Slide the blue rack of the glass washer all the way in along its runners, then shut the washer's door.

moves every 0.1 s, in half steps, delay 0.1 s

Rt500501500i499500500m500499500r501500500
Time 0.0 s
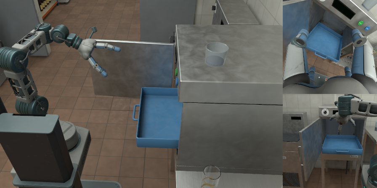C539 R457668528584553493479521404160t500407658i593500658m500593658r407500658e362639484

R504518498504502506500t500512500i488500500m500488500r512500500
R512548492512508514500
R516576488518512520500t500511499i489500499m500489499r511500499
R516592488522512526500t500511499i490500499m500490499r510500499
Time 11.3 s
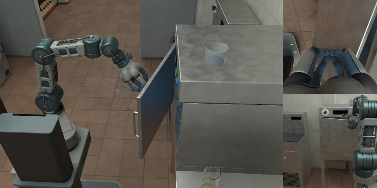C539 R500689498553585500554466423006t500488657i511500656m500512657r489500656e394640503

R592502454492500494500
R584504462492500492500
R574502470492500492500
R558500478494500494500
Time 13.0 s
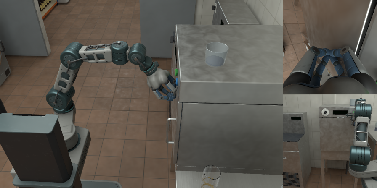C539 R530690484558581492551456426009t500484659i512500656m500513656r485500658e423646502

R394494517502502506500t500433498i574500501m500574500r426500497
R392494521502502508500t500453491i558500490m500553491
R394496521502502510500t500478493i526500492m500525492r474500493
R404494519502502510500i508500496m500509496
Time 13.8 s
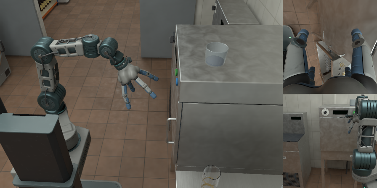C539 R496688490552585492552461424160t500406658i595500658m500595658r406500658e391639504

R500500500500502502500
Ri499500500m500499500
hold
hold
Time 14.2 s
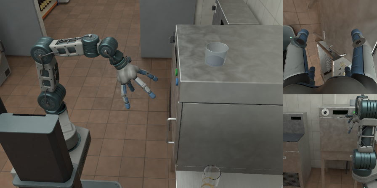C539 R495688490551585491552461424160t500406658i594500658m500593658r406500658e391639504

hold
hold
hold
hold
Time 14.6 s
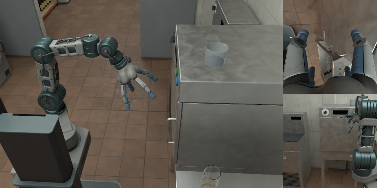C539 R495688490551586491552461424160t500406658i593500658m500593658r406500658e391639504

hold
hold
hold
hold
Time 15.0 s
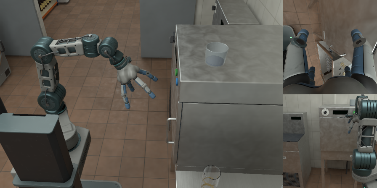C539 R495688490551586491552461424160t500406658i593500658m500593658r406500658e391639504

done
